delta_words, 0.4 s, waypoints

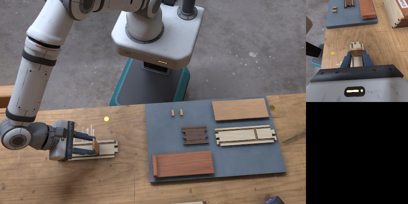R -199 799 206, 70 72 3, 5 -1 -100, 34. Camera 869, 0 91 41, 100 0 0

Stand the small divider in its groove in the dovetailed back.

R down 11 near 1 tipaway 0 close 10
